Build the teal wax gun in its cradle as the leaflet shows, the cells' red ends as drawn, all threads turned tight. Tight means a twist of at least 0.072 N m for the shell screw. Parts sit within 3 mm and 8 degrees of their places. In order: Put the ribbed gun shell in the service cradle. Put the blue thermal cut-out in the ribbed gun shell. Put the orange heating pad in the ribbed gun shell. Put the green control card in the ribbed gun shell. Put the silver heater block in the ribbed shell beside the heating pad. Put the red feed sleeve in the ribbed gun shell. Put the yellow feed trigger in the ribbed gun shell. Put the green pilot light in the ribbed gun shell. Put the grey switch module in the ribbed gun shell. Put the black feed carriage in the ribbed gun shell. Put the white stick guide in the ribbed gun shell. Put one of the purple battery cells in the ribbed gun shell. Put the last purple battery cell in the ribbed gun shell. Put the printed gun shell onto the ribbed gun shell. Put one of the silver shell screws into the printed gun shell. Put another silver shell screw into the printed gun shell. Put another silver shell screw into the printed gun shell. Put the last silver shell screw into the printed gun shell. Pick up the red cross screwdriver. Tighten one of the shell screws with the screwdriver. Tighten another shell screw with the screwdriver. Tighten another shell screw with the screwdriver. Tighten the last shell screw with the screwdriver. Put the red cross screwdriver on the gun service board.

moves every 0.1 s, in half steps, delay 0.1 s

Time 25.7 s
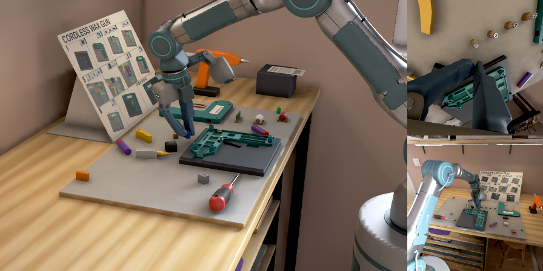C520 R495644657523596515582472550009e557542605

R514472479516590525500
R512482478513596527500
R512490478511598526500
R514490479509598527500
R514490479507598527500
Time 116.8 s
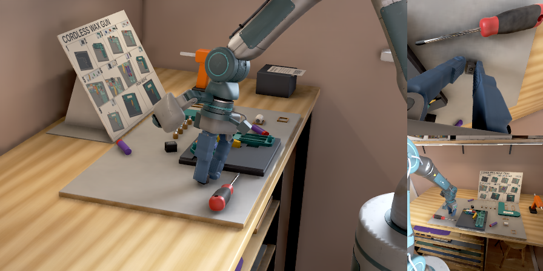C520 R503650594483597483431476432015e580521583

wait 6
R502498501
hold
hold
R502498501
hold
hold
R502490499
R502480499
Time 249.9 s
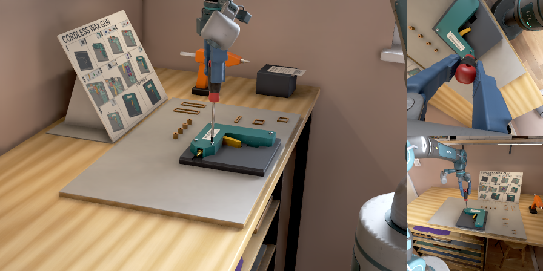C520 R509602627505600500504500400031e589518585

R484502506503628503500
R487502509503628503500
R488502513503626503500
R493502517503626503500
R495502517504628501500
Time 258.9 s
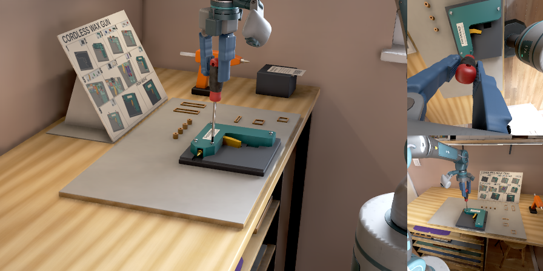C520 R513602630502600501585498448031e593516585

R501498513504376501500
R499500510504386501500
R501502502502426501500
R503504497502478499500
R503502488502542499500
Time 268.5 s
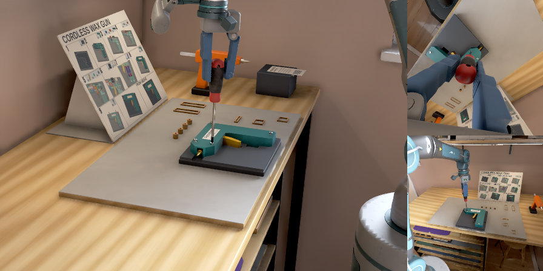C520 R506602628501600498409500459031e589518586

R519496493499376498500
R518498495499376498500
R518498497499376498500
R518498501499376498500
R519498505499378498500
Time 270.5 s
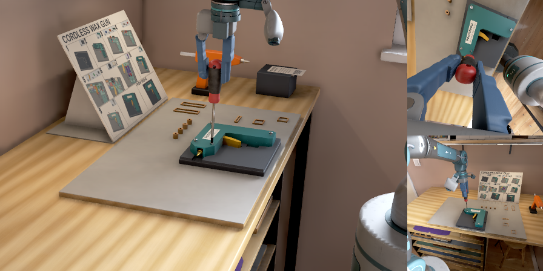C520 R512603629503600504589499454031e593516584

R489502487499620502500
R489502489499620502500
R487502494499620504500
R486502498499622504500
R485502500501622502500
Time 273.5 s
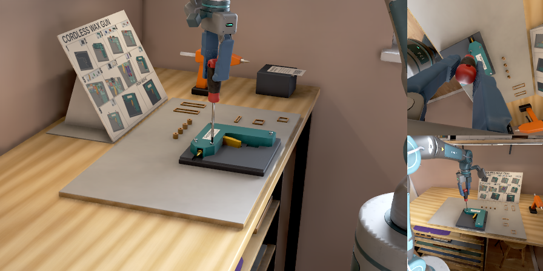C520 R506601634499600499447500585031e589518588

R486484490498410499500
R485488486498384499500
R488492484500380500500
R492494483499380502500
R497494482499380502500
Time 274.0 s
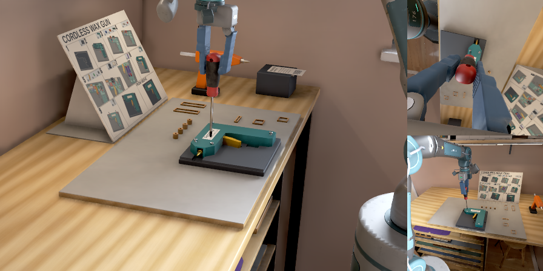C520 R503599631501600498402501517031e586519588

R500494485498380501500
R502494486498380499500
R505498489500380500500
R507498490500380500500
R510496494500380500500
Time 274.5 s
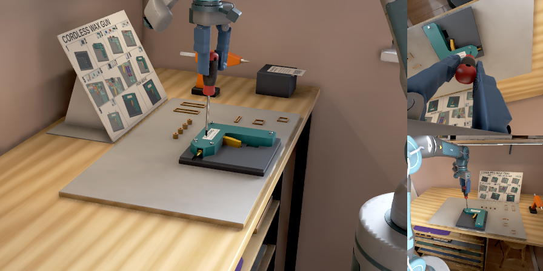C520 R503598628502600498437500423031e586519587

R509496496500380500500
R510498501500380500500
R509496505501380498500
R508496508501380498500
R505496512500380500500
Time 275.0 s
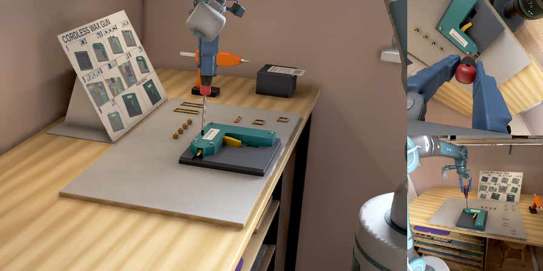C520 R505598628503600501536499407031e587518586

R504498514500380500500
R502498515502380501500
R498498514502388501500
R496498513502398501500
R495498511501412498500
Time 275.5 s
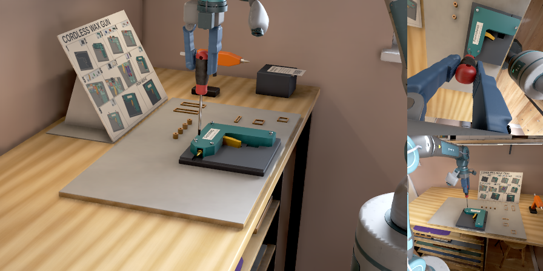C520 R505598632501600502598499482031e588519587

R493498509502426499500
R494498507502444501500
R497500503499458502500
R499498502499476502500
R502498501
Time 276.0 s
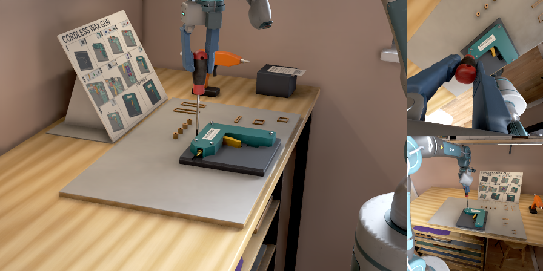C520 R503599634500600502593499536031e586519588

hold
R502498499500500500500
hold
hold
hold
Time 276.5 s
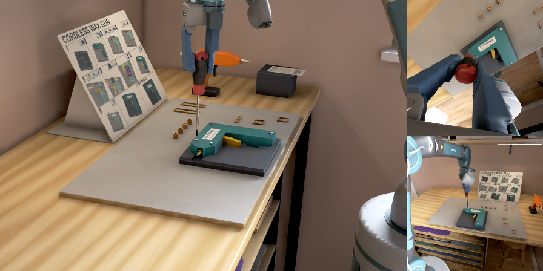C520 R503599635500600502593499537031e586519588

hold
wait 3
R502502494500544500500
R502508492500588500500
R501512488500610500500
R500510485500610500500
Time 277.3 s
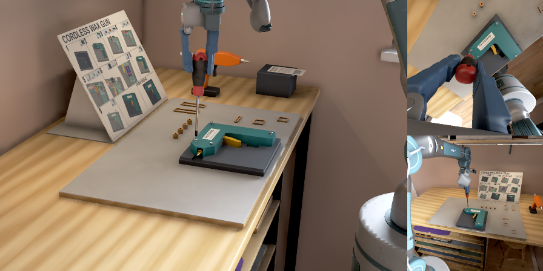C520 R503600634501600503600499499031e586519588

R498506485500612500500
R497504487500604500500
R498502491498568501500
hold
hold
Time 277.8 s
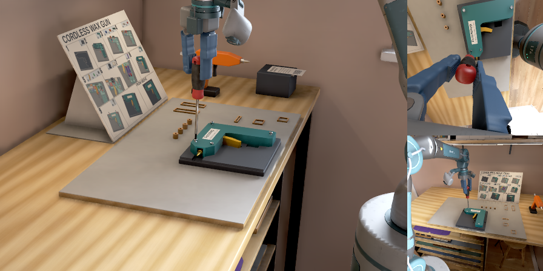C520 R502602631503600502570499429031e584520588

R502502499500500500500
hold
hold
hold
R495502495500544500500
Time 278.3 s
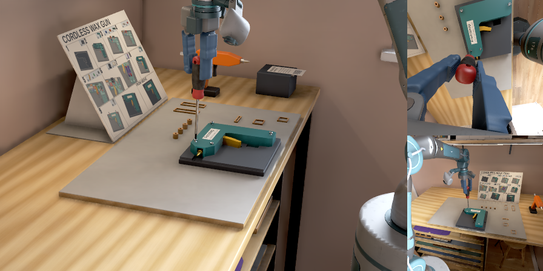C520 R502602631503600502569499428031e584520588

R489502489500590500500
R484504489500614500500
R485502494499616502500
R486502498499616504500
R485502502499616504500
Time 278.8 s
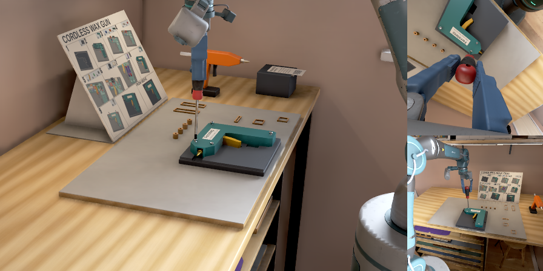C520 R499602630505600499486500401031e580522589

R486502504501616502500
R487502509501618502500
R490502512501618502500
R494500515501616502500
R496500515501616502500
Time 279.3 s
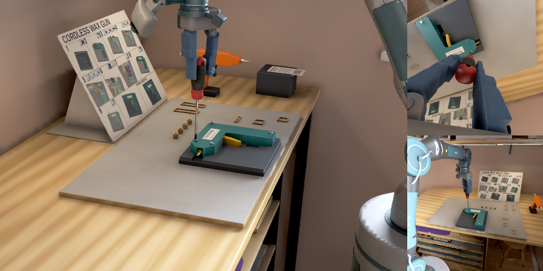C520 R496602632502600496408501461031e578523592

R500500515502616501500
R502500515502616501500
R506500514502616499500
R511500513502618499500
R513500512502618499500
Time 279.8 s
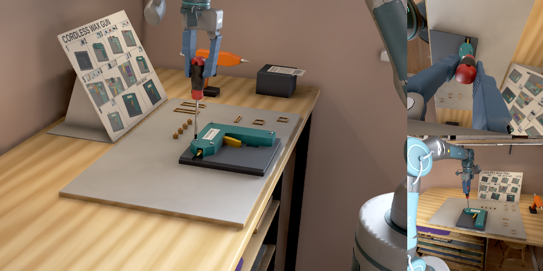C520 R496602636499600497419501559031e580523592

R514500510502616499500
R511500505501608498500
R508500502501570498500
R504500499501530498500
hold
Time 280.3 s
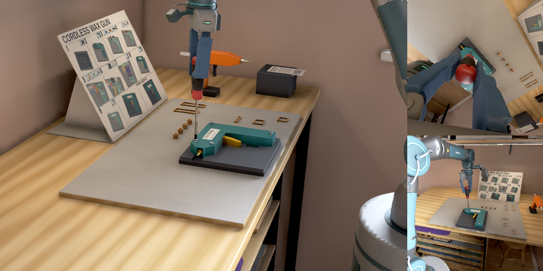C520 R498602638498600499479501598031e581522592

hold
hold
R499494496500490500500
R495490495500476500500
R493492490500438500500
R491496487500402500500
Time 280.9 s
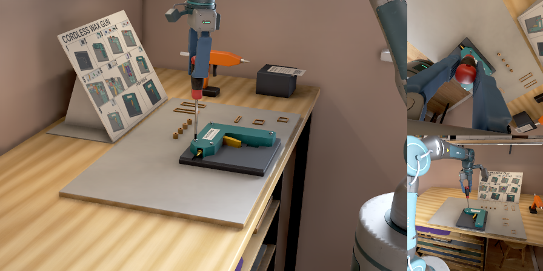C520 R497601637498600499468501595031e580522592

R492498483501382502500
R495498482499378502500
R499498481499378502500
R503498482499378502500
R507496481499378502500
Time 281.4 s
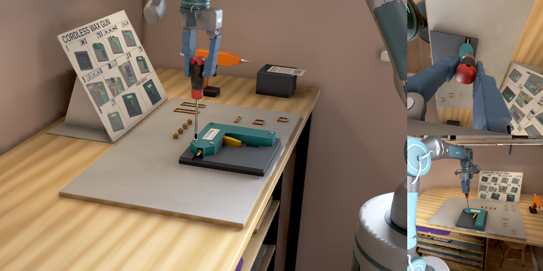C520 R495602633500600497402501521031e579523591

R511496482500378500500
R513496485500378500500
R515498490501376498500
R517498492499376498500
R518498495499376498500
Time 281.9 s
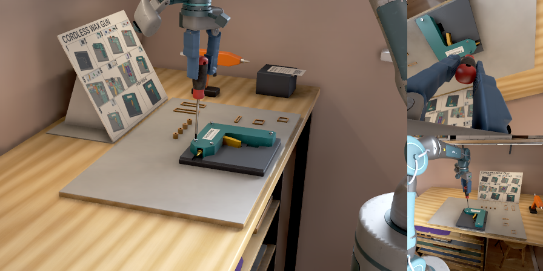C520 R498602630503600498436500423031e581522589

R519496497498378499500
R520496501500378500500
R519496507501376498500
R516498511501376498500
R511498511501376498500
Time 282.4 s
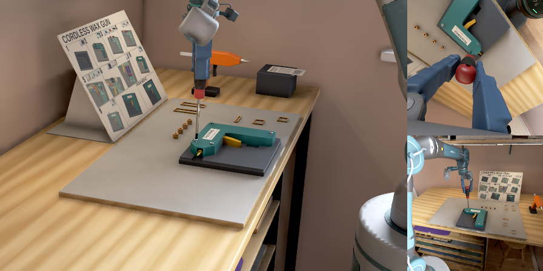C520 R502601631504600501538499408031e584520588

R508498515502378501500
R506498516502376501500
R504498516502376499500
R501498513502376499500
R499500510504384499500
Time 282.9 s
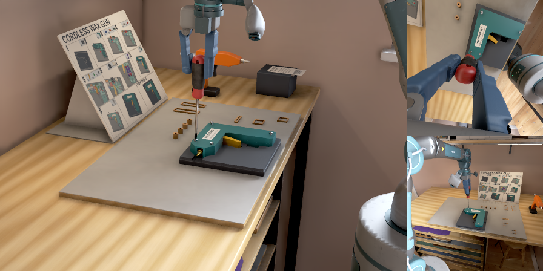C520 R503602635501600502600499502031e585520589

R501502502504426501500
R504504495502478501500
R505502489502544499500
R503502482501594498500
R501502482500622500500
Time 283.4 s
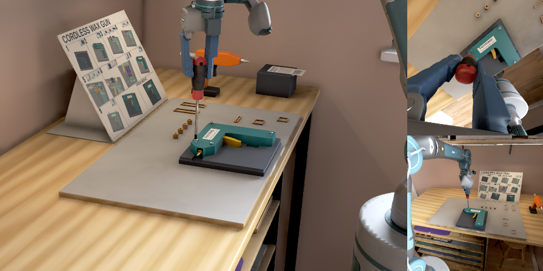C520 R503602634500600504599499514031e586519588

R499502481498626501500
R494502484498626501500
R490502485499628502500
R487502488499628502500
R486502490501628504500
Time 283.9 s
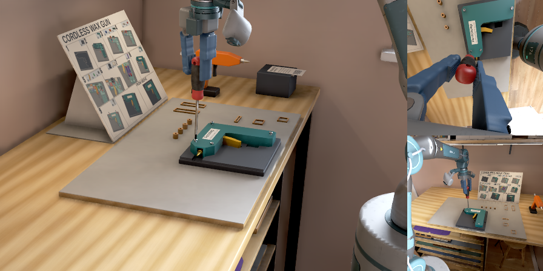C520 R501602630505600503557499418031e583521588

R485502496501628504500
R484502500501628502500
R484502504501626502500
R486502506503626503500
R489500511503628503500
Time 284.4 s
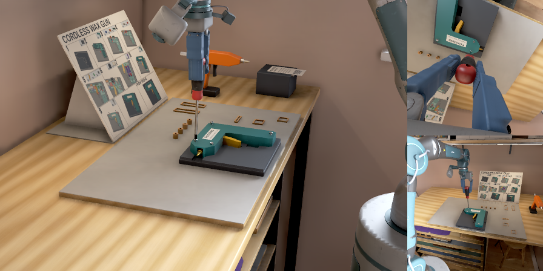C520 R497602630505600498444501417031e579523590

R490502514503628503500
R493502517504628501500
R498502516506626502500
R502500517504626501500
R505500518504628499500
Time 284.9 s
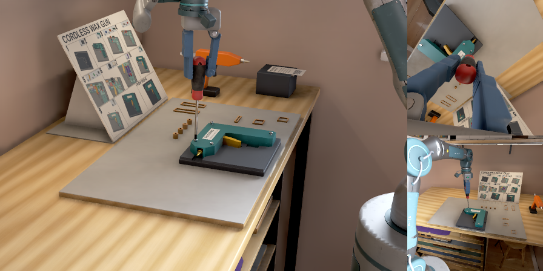C520 R495602633501600496400501502031e578523592

R510502517504628499500
R513500514504626499500
R514500510504626499500
R512502508503618497500
R508502502503576497500
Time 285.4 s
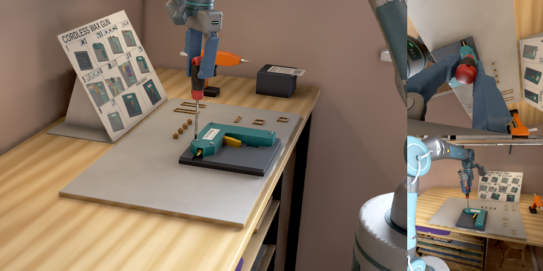C520 R497602637497600498458500591031e581522592

R504500501502532499500
R502500499
hold
hold
R499494498502490499500
R495490495502476499500
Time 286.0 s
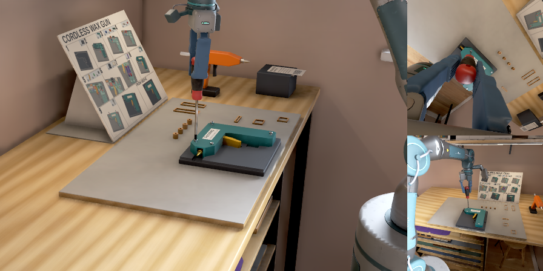C520 R498602637498600499480500598031e581522592

R492492492502438501500
R491496487499402502500
R492498483498380499500
R495498482498378499500
R499498481499376502500
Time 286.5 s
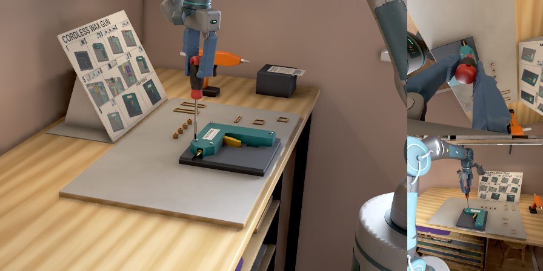C520 R495602635500600498420501561031e579523592

R503496480499376502500
R507496481499376502500
R511498482498378499500
R514498485498378499500
R516496488499376498500
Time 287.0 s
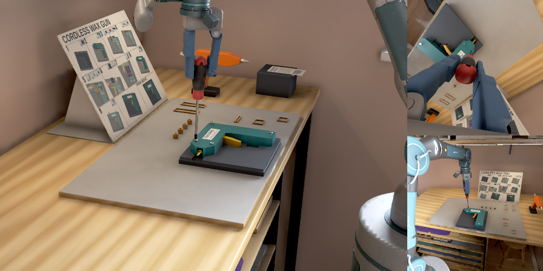C520 R496602631501600498409500458031e580522590

R517496492499376498500
R518498495499376498500
R519498499500378500500
R520498501500378500500
R519496507501376498500
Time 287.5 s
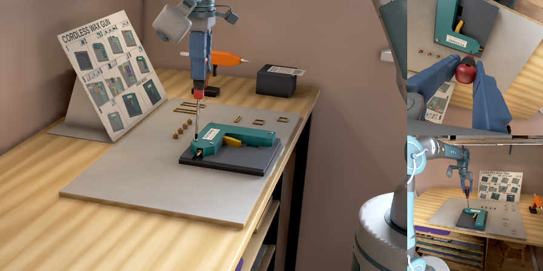C520 R500602630503600500495500400031e583520588

R516496511501376498500
R511498511501376498500
R509498513501376498500
R506498514502376499500
R504498516502378501500
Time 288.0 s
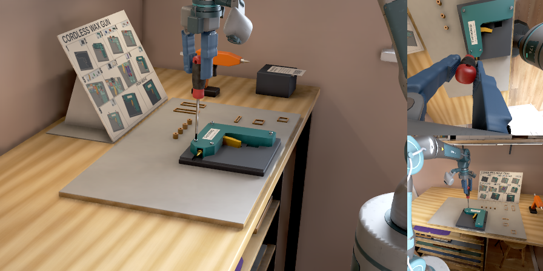C520 R503602633503600502586498450031e585520588

R501498513502378501500
R499500510504384499500
R499502502504424499500
R503504497502478501500
R505504489500544500500
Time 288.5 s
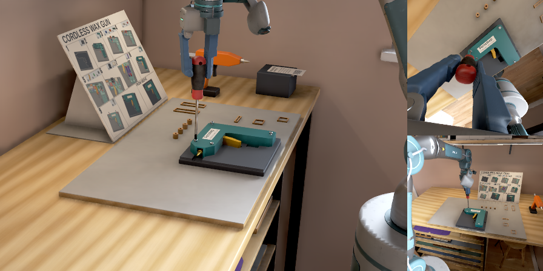C520 R503602635500600504594499533031e586519588

R505502483500594500500
R501502480500620500500
R497502481498626499500
R494502484498628501500
R492502485499628502500
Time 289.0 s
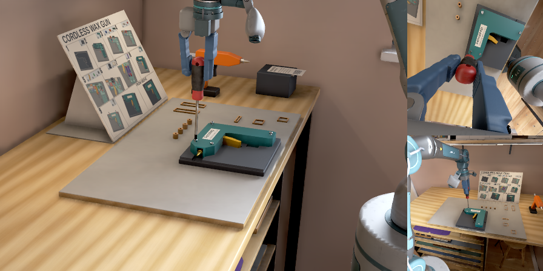C520 R503602632503600504587499451031e584520588

R489502489499628504500
R486502492499628504500
R483502495501628504500
R482502497501626502500
R485502502501626502500
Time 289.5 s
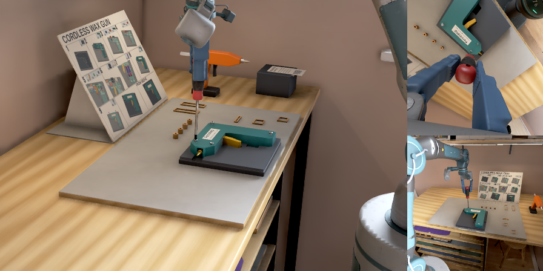C520 R499602630505600500495500400031e580522589

R486502506503626503500
R489500511503628503500
R490500514503628503500
R495500517503628503500
R497500518504626501500
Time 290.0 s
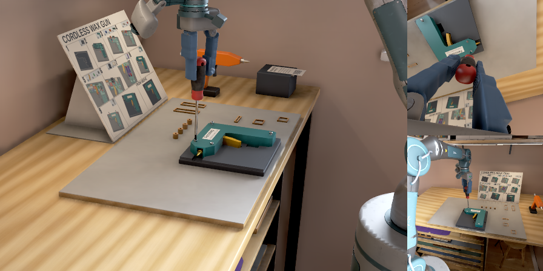C520 R496602632503600496408501460031e578523592

R502502517504626501500
R505502518504628499500
R510500515504628499500
R513502514504628499500
R514502510505626497500
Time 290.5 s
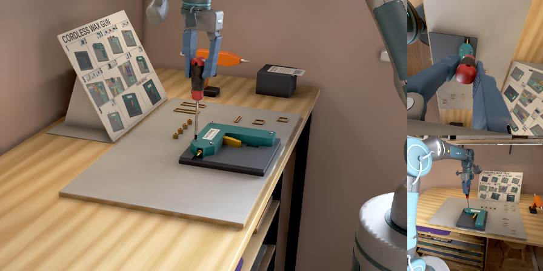C520 R496602636498600497423501564031e580523592

R512502508503618497500
R507502504503578497500
R504500501502532499500
hold
hold
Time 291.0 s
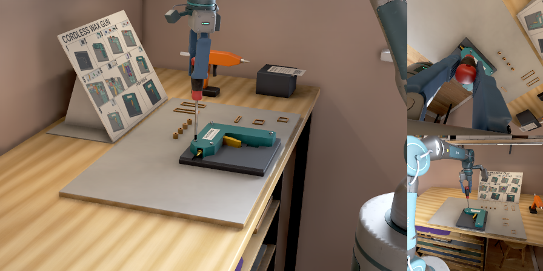C520 R498602637498600499480500598031e581522592

R499494498502492501500
R495490495502478501500
R492492492502440501500
R491496487500402500500
R494498484500380500500
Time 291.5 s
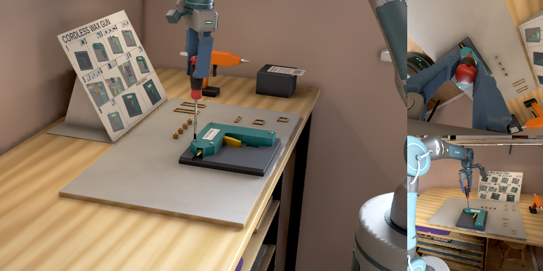C520 R496602636499600499444500583031e580523592

R495498482500376500500
R499498481498376499500
R503496480498376499500
R507498481498378501500
R511496482498378501500
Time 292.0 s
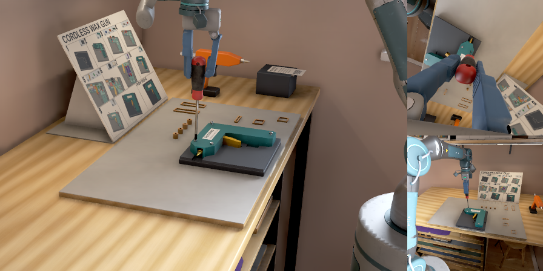C520 R495602632501600497401501489031e579523591

R514496485498376499500
R516496488499376498500
R517498492501376498500
R520498495501378498500
R519498499499378498500
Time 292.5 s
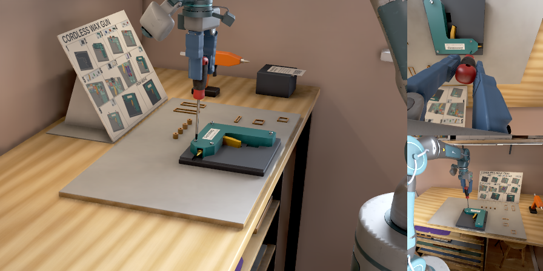C520 R499602630503600499463500407031e582521589

R518498501499376498500
R517498507499376498500
R516498509501376498500
R513496512501378498500
R510498515501376498500
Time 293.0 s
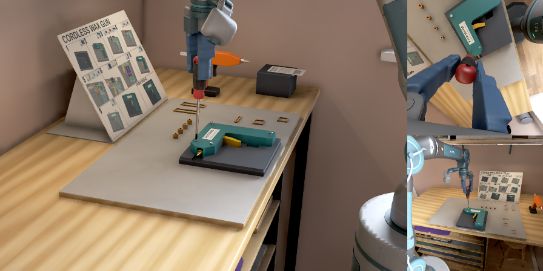C520 R503602632503600501565499424031e584520588

R506498516502376501500
R504498516502376501500
R501498513502378499500
R499500510502384499500
R499502502502424499500
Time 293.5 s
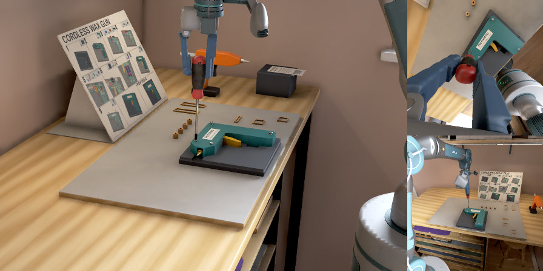C520 R503602635501600502598499521031e585520589

R504504495502478501500
R506502487502544501500
R505502483500594500500
R501502480498622499500
R497502481498628499500
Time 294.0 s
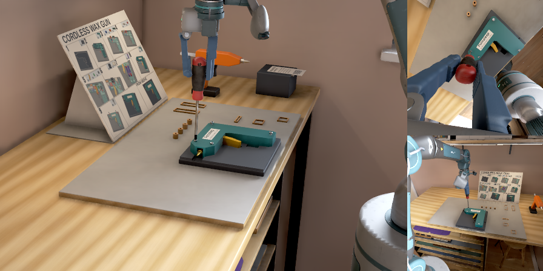C520 R503602633502600504598499482031e586519588

R494502484498628501500
R492502485498626501500
R489502489499626502500
R484502489499628502500
R485502494501628502500
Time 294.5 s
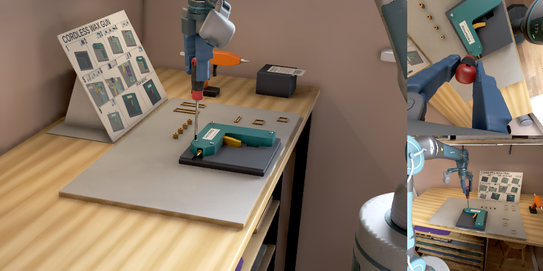C520 R500602630505600501528500404031e582521588

R484502498501628502500
R484502504501628502500
R486502506501628502500
R489502511503628503500
R490502512503628503500
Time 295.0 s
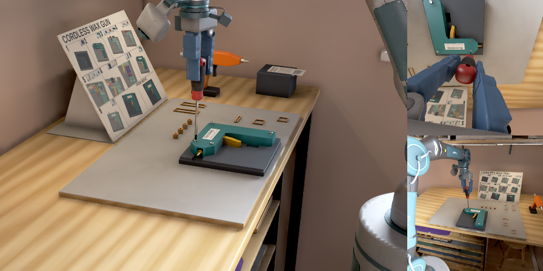C520 R496603631504600497427501432031e578523591

R493502517504628501500
R497502518504628501500
R502502517504626499500
R506502516506626500500
R510502517504628499500
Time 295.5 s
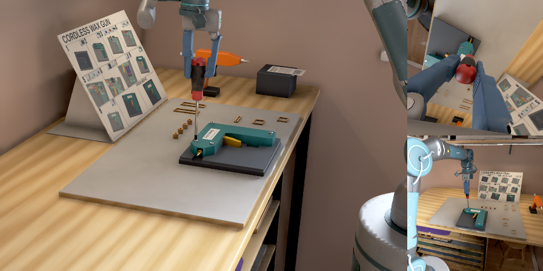C520 R495603635500600496406501535031e579523592

R513502514504628499500
R513502512502628499500
R512502508503620497500
R510502503503578497500
R504500499502532499500
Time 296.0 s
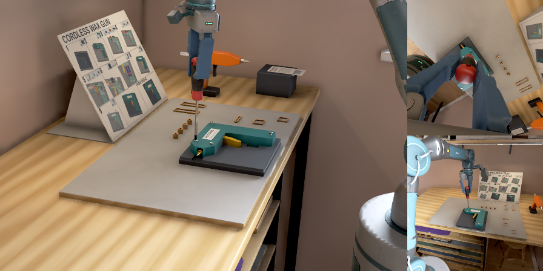C520 R498603637498600499477500597031e581522592

hold
hold
R499496498502494499500
R495490495502480499500
R492490492501440498500
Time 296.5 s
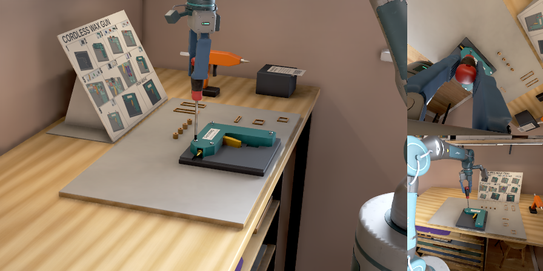C520 R497602637499600500474500596031e581522592

R491494487499402502500
R494500484498382501500
R497500482499378502500
R499498481499376502500
R501496482500376500500
